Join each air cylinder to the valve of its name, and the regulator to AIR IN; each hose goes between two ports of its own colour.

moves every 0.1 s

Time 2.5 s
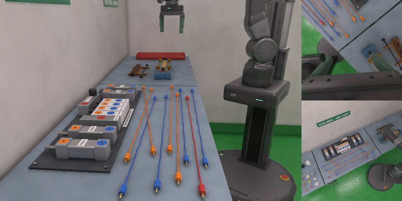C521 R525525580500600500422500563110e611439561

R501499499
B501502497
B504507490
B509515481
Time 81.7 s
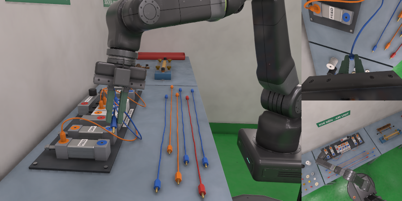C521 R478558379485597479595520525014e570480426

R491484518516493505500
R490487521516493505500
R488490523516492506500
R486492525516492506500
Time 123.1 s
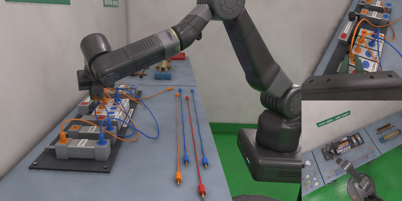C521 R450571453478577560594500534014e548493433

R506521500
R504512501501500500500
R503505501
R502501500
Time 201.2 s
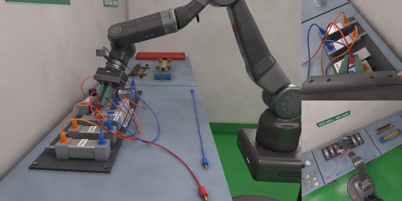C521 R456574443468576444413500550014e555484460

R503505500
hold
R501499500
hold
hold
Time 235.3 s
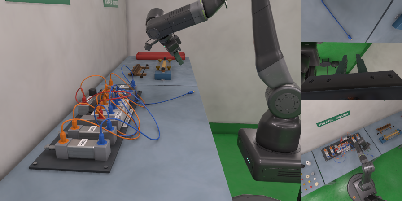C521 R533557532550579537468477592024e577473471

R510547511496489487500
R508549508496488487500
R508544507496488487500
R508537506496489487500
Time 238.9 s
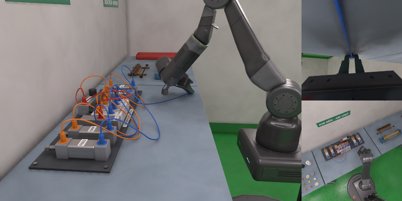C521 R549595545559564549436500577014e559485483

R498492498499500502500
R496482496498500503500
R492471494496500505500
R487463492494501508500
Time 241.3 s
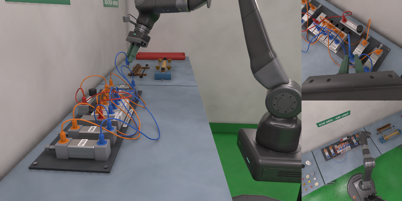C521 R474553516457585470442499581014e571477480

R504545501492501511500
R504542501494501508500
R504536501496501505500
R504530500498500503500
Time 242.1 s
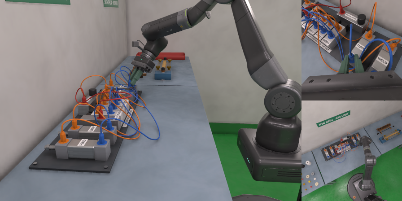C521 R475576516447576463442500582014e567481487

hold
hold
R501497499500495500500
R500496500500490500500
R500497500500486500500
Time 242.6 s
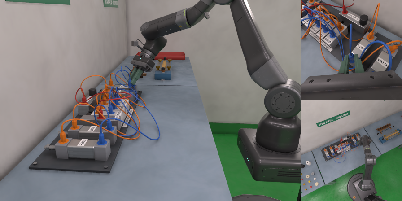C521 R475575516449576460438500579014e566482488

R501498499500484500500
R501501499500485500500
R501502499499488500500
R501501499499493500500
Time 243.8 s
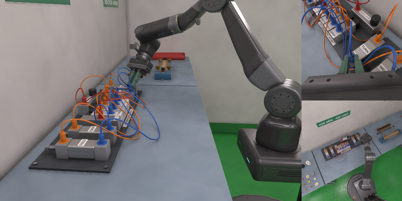C521 R475579516461576448420500560014e560488493

hold
R501502499501500500500
hold
hold
R500507499
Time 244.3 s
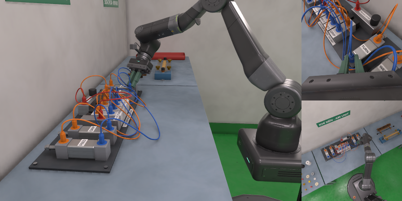C521 R475579516461576448420500560014e560488493

R500511498502500499500
R500514498
R500517498502500498500
R500518498502500497500
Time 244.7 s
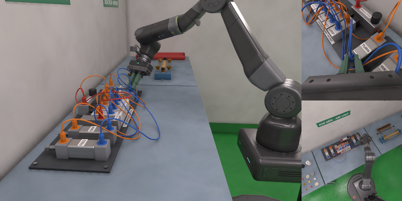C521 R475581516461577449420499560014e559489494

R500519498
hold
hold
hold
hold
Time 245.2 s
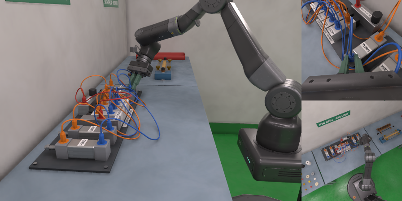C521 R475582517461576449420499560014e559489494

R500510498
R500504498501500498500
R500499498500500499500
R500495498499500500500
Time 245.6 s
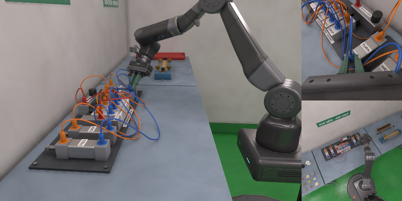C521 R475582517462577449420500560014e559489493

R501494499
hold
hold
R501494499499500501531
hold
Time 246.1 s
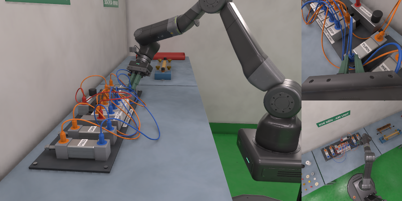C521 R475582517462577449420500560014e559489493

hold
hold
hold
hold
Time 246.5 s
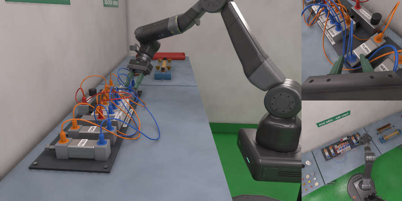C521 R475580516461576448420500560045e560488493

R501498500
R503491502
R506480505
R508467507
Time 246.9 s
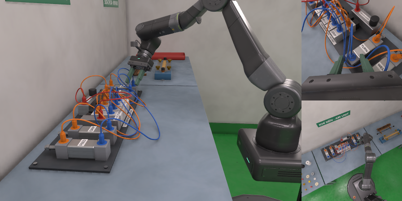C521 R477574518461576448420500560045e561487493

R508457508
R506452507
R506450504
R509451502
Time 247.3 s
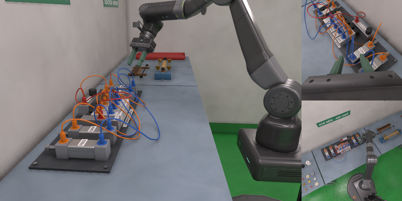C521 R479553521461576448420500560045e568482491

R515457498
R522465493
R530474489
R537483485
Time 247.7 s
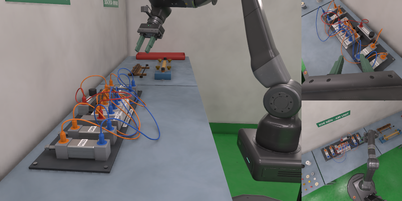C521 R490539518461576448420500560045e577476486

R534490485
R525494489
R515498493
hold
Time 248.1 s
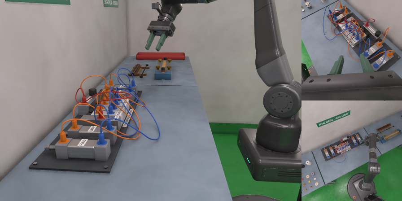C521 R500537514461576448420500560045e587471480

hold
hold
hold
hold
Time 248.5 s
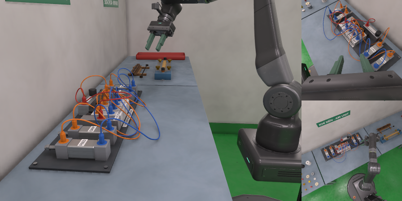C521 R500537514461576448420500560045e587471480

hold
hold
hold
hold
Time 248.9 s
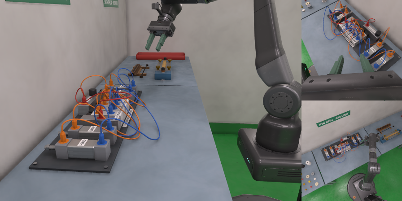C521 R500537514461576448420500560045e587471480

hold
hold
hold
hold
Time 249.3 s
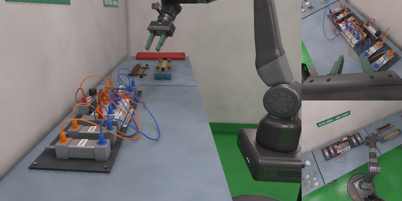C521 R500537514461576448420500560045e587471480

done
